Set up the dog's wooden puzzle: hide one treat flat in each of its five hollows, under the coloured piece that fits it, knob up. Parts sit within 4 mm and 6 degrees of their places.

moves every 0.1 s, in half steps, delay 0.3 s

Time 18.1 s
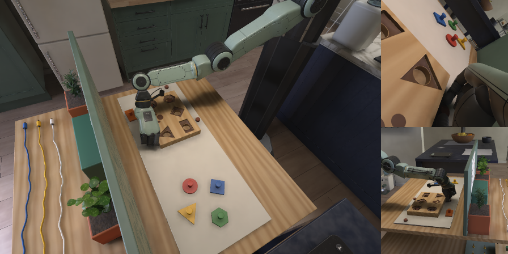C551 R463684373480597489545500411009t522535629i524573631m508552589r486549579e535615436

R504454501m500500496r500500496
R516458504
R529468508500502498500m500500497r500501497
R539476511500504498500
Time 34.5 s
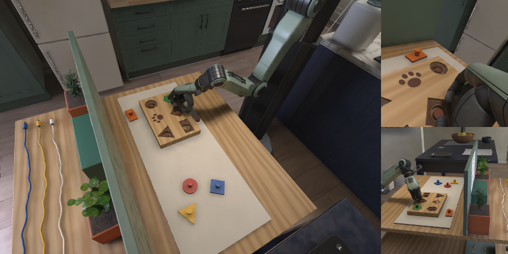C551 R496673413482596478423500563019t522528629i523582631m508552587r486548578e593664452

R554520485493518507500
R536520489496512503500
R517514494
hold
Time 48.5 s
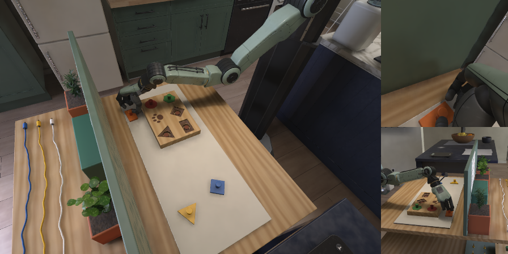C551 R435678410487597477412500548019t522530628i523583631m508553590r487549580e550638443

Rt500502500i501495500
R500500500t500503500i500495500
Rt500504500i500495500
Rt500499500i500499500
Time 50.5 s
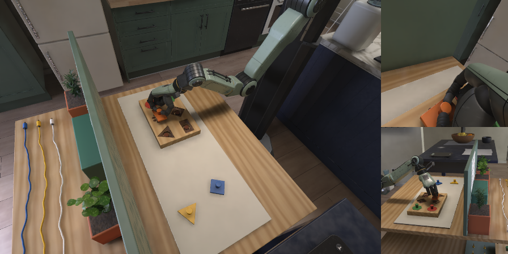C551 R475667400485596478415498552008t522536629i524573631m508553579r487550570e575654441

R567520481500502498500
R544520488
R521512493
R506504499
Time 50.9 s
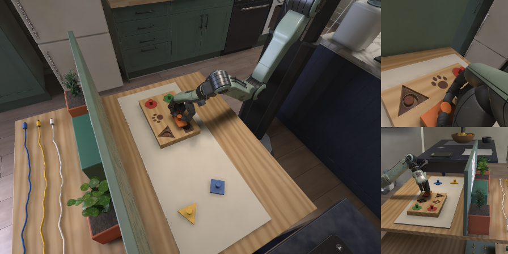C551 R498669394485596478416499554008t522536629i524573631m508553579r487550570e589660443

hold
R500500500
hold
R500506500500504498500
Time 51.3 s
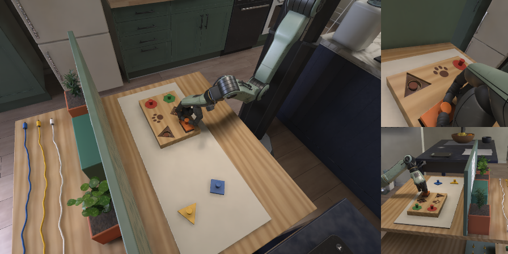C551 R504672392485596478416499555008t522536629i524573631m508553579r487550570e593661444

R500512500501508496500
R500514498
R500514500
R500512500
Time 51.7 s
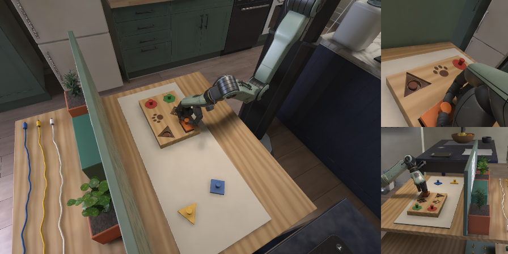C551 R504672392485597479417500556008t522536629i524573631m508553579r487550570e592661443

R500508500
R500504500
R500502500
hold
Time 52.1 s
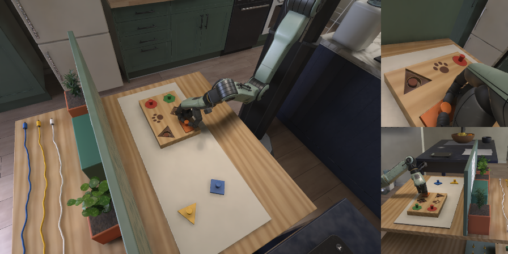C551 R504675392486597479418501558008t522536629i524573631m508553579r487550570e592661444

hold
Rm500500499r500501500
R500502500t500501500i500499500m500500499
Rt500499500i500501500m500500501r500499500
Rm500500501r500499500
R500500500t500499500i500501500
R500496500t500498500i500501500
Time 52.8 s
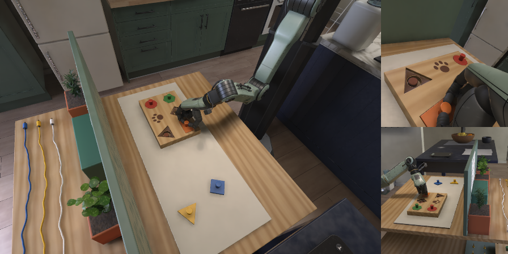C551 R504676392486597479418501558008t522536629i524573631m508553578r487551570e593662444

R500480500t500496500i500503500
R500464500t500493501i499508499m500500503r500500503
R500460500t500491501i498511500m500499506r500499506
R498464500502500500500t500495500i498508500m500500507r500499507
R487472490508500503500i499504500m500500506r500499506
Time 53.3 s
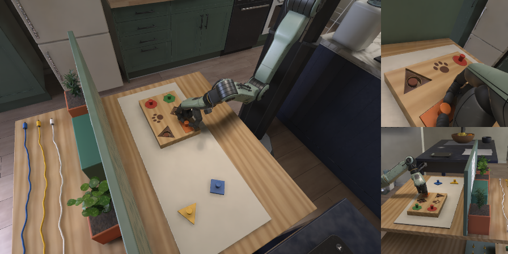C551 R504674392486597479418501558012t522533629i524575631m508553579r487550570e592661443

R471480478516500504500t500501499m500500504r500500504
R452488465527502508500m500500503
R437492455535502513500
R436496453534502515500r500500501
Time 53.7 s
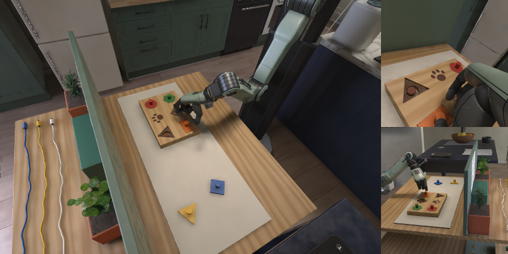C551 R503666391485597481418498558024t522526629i522586631m508553586r487548577e589659439

R441500458533500512500
R454504468527500512500
R467506477517500508500
R483506488507500505500
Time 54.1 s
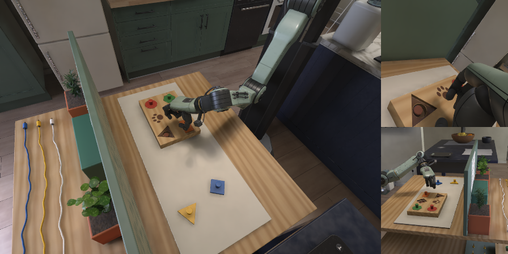C551 R490664383478597505420479556024t522527628i522586631m508553589r487549579e581651426

R495502495
hold
hold
hold
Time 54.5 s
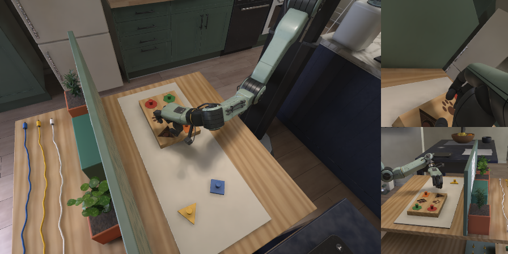C551 R482665379472594519422466553024t522527628i522586631m508553589r487548580e577645419

Rt509506503i500507503m499500504
Rt539525502i500534509m498507529r500499515
Rt556548490i505563500m497551559r497521551
Rt549566472i506567487m497615538r493579560
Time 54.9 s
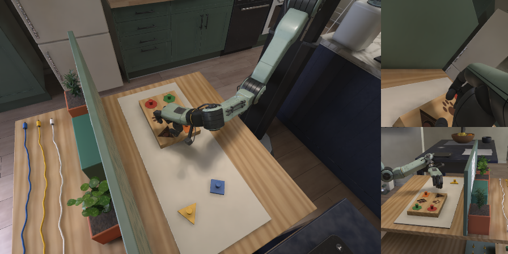C551 R482665378472594519422466553024t522527628i522586631m508553589r487548580e577645419

Rt516570459i510549478m498620500r491618523
Rt490553467i508519487m502578472r495596489
Rt489526482i506508492m502514490
Rt491506499i500494506m501496503r500512490
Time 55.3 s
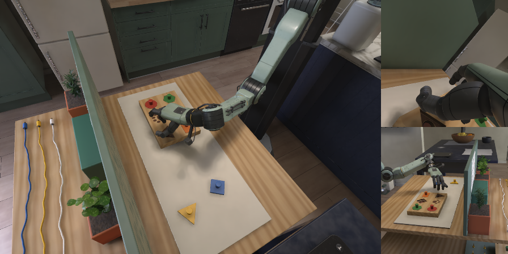C551 R482665378472594519422466553036t580571622i526648633m504605651r483571634e577645419

Rt496487511i491463527m499461521r500486510
Rt488470516i488423535m500405508r503432520
Rt476455512i492405521m502389469r507390489
Rt462447497i499428504m503422447r508405450
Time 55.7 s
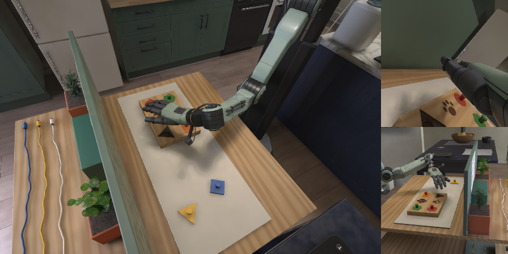C551 R482665378472594519422466553031t574621590i533668620m506674631r478667623e577645419

Rt470461492m502472458r504453439
Rt481477493
Rt491493496i501496499m500498492
R500502500t497499497m500499493
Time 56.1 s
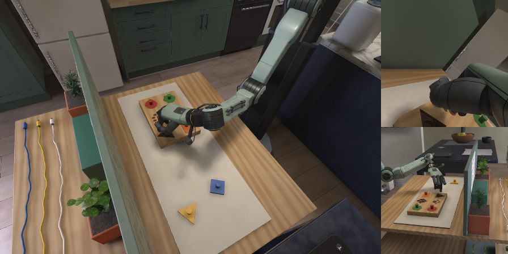C551 R482665378472594519422466553000t548577605i522571652m507558611r485558616e577645419

R500518500502500500500t498500498
R500536500
R500540500
R502536500t499500499
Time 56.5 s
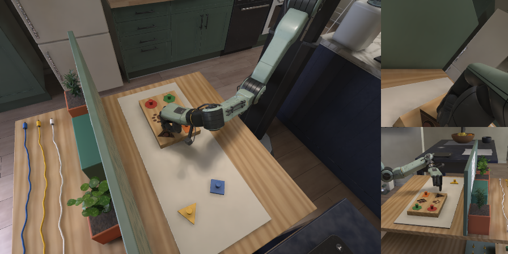C551 R482665378472594519422466553000t530553599i523559650m507552592r487549580e577645419

R500522500
hold
hold
R502506500
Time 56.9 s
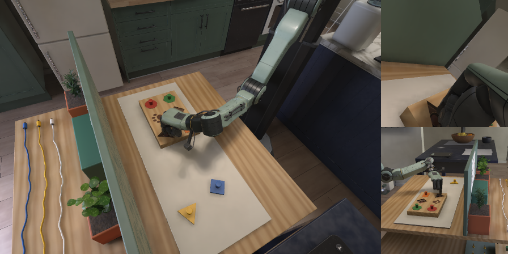C551 R482674378472594520422466552000t528553597i523559649m507552590r487548580e578646420

R502514500498500502500
R500512500
R500508502
R501504504
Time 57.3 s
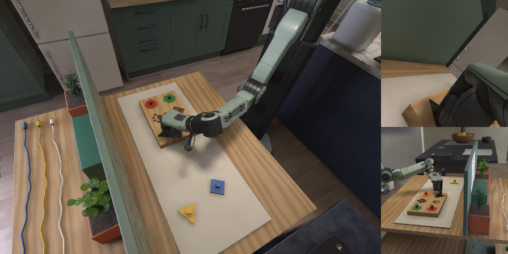C551 R482675378472594520422466552000t527553597i523558649m507552590r487548580e578646421

R505502507
R509500507
R509500507
R507500507i499499500
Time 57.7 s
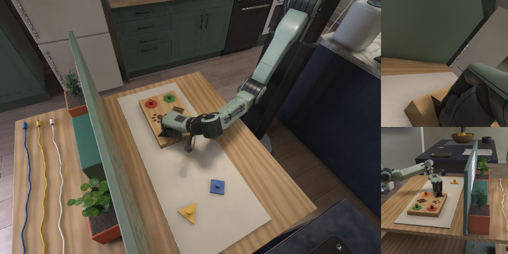C551 R482677379471594519422466553000t527553596i523558649m507552590r487548580e579647421

R507500507
R503494504
R500484500i500498499
R501466504i500499500
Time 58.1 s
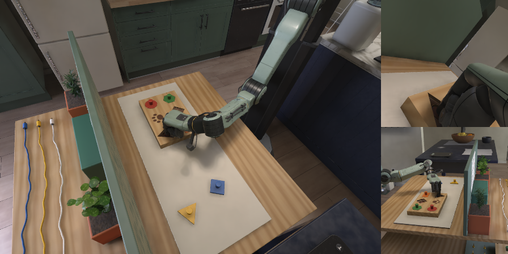C551 R484677380471594519422466553000t527553596i523558649m507552590r487548580e580649423

R506452513i500501500
R515442524i500501500
R520440531i500501500
R515462520i500498500
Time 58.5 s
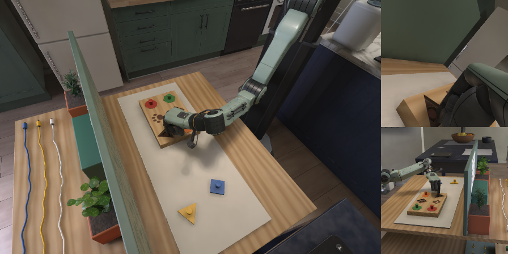C551 R484673381471594519422466553000t527553596i523556648m507552590r487548580e580649423

R505490507
Ri500498500
Ri500501501
hold
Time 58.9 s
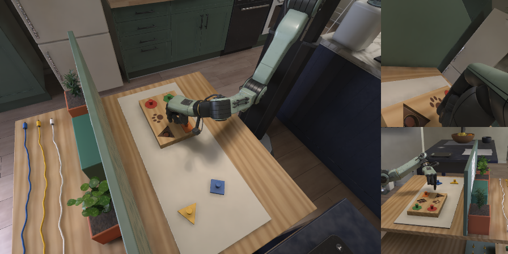C551 R488661386471594518422466553000t527553596i523557649m507552590r487549580e581650425

Rt500501509i499510503
Rt497492533i496532506
Rt494465550i496551503
Rt493437539i498548498
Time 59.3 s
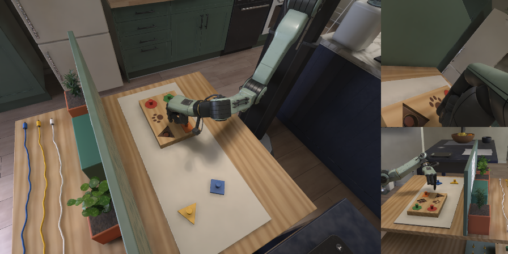C551 R488662386471594519422466553000t527553596i523557649m507552590r487549580e581650425

R500498500t495444518i500536495
Rt498469501i500521495
Rt500489498
Rt500496499
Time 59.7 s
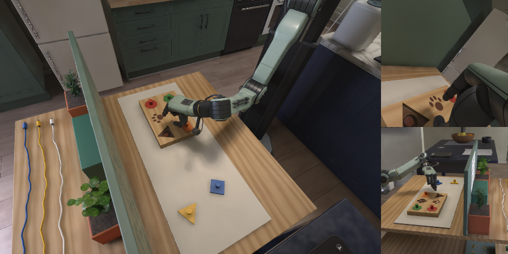C551 R488662386471594519422466553038t522521647i520604653m507552590r487549580e581650425

R501500496t500504501i500497501
R505494478498494498500t500509501i500493501
R510488455495486495500t500512501i500490501
R517490422491476491500t500511500i500490500
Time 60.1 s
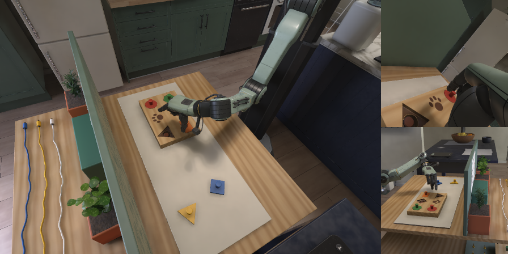C551 R488662386471594519422466553081t520488648i520623649m507552590r487549580e581650425

R522498394489470488500t500510500i500490500
R526506384487466488500t500510500i500490500
R526508382487464488500t500509496i500490495
R526510382487464488500t500510489i500490489
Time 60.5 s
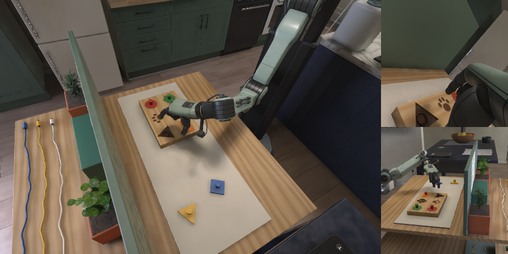C551 R490660376473596512416471545063t520501649i520612650m507552590r487549580e581648422

R526512380485464488500t501510485i501491485
R526516380484464486500t501507487i502491485
R524520380484464486500t501507490i502491491
R524522380485464488500t501508494i501496496
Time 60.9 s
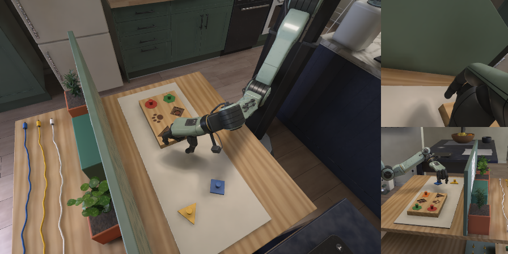C551 R496662349481598499404482523042t520514645i520597645m507552590r487548580e581643414

R524524382485464488500t501505497i501497500
R523524390485466488500i500498500
R519526402485470490500
R514526425487478492500t500501500
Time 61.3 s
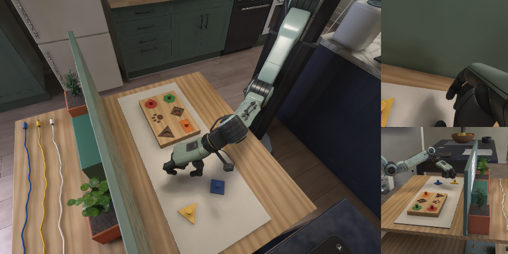C551 R502667322494599486400493497026t522524630i522587631m507552590r487548580e579636406

R510524453491486495500t500501499i500498499r500500499
R505512478t500503499i501496499m501500496r500500496
R501504494t500501500i500501500m501500500r500500499
Ri500501500m500500501r500500501
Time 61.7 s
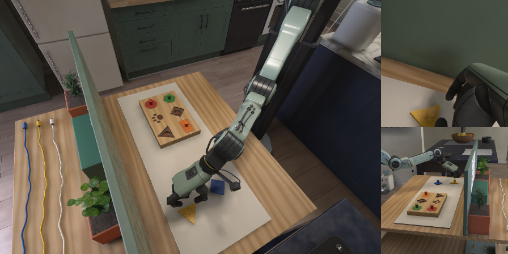C551 R507672300506597478403500476023t522527629i522585631m507552590r487548580e576626398

hold
hold
hold
R500516500500498502500t500503500i500497500
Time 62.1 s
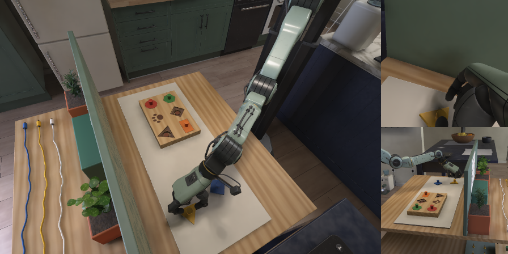C551 R508674297507597476404500473021t522529629i523584630m508552589r487548579e575624397

R500530500t500505500i500496501
R502532502498498500500i500496501
R500522500t500503500i501495500
R500516500i501494500
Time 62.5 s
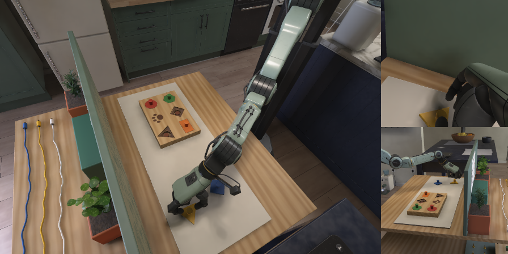C551 R508675297507597476404500473020t522529629i523584630m508552590r487549580e576625397

R500506500t500501500i501495500
R500502500t500502500i500495500
Rt500503500i500495500
Rt500504500i500495500
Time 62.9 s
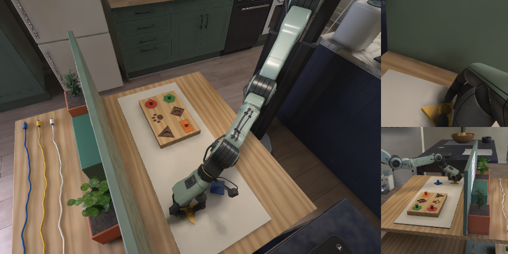C551 R508681297507597475404500472012t522534629i524577631m508552590r487549580e576626398

R500498500t500500499i500499499
R500490500t500502498i500497498m500500498r500500498
R499478504i501497497m500500496r500500496
R493472521500496500500t501504499i501496498
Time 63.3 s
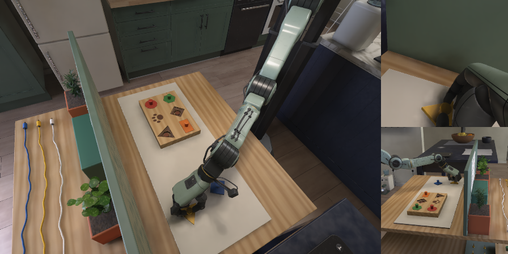C551 R508681297507596475404500472008t522535629i524573632m508552589r487549580e576626398

R486474545500492500500m500500496r500500496
R479476568500486500500t500503499m500500496r500500497
R473480583500482500500m500500496r500500497
R467482596500480498500m500500496r500501497
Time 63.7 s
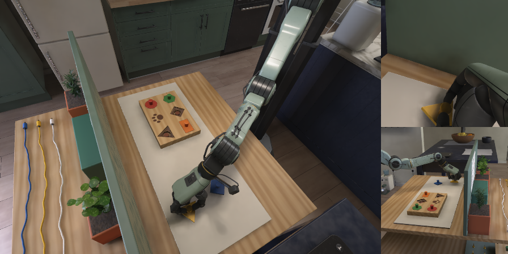C551 R507677299507597475404499471007t522536628i524573630m508552586r487549576e576628400

R464484606502478498500
R463486612502478498500m500501497r500501497
R463488612500476498500
R463490612500476498500
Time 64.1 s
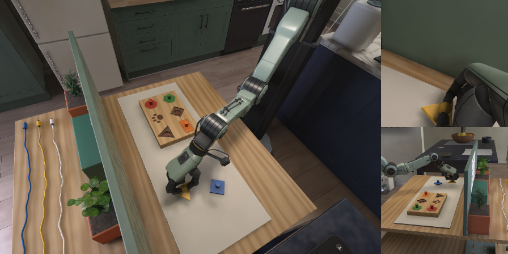C551 R502672317510597476409499459007t522536629i524573630m508552581r487549572e574639413

R461492614500476498500
R461496614500476498500
R463498612500478498500
R465502608502478498500
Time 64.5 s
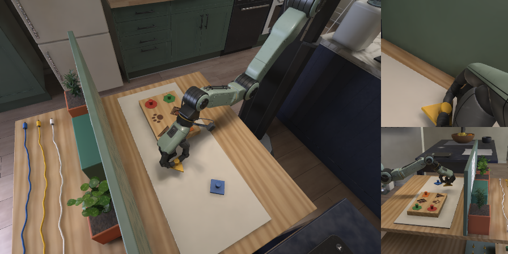C551 R494670341514597478417499444008t522536629i524573630m508553578r487550570e569645428

R466504600502480500500
R473508579500484498500
R481512554500488498500
R488510529
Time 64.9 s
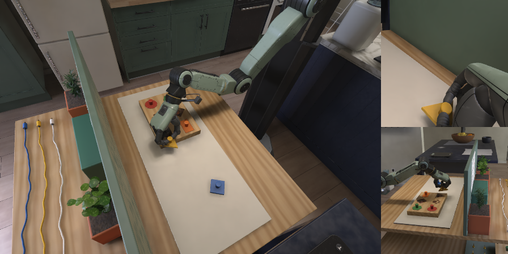C551 R486669366517597481428499430008t522536629i524573630m508553578r487550569e564648440

R497506510
hold
hold
hold
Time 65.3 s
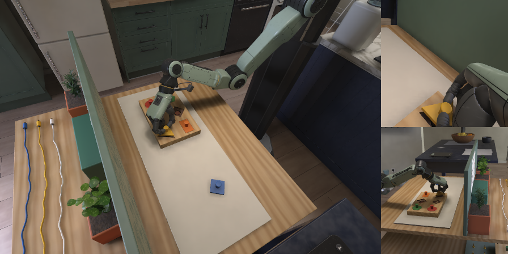C551 R481671379519597482435499424008t522536629i524573630m508553578r487550569e561647446

R500506502502502498500
R500512502504504497500
R500514502
R500512500
